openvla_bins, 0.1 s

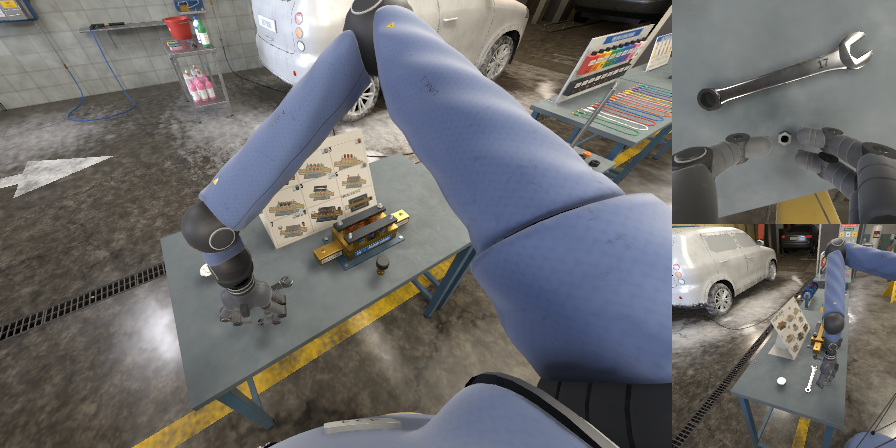R -206 255 692, 0 69 72, 98 -12 12, 28, tips 0 -26 159, 15 24 160, -15 24 160. Base. Head -15 46. Camera 697, 0 -69 -72

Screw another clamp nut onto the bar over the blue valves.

128 131 131 128 128 128 46 128 128 128 128 128 128 128 128 128 128 128 128 128 128
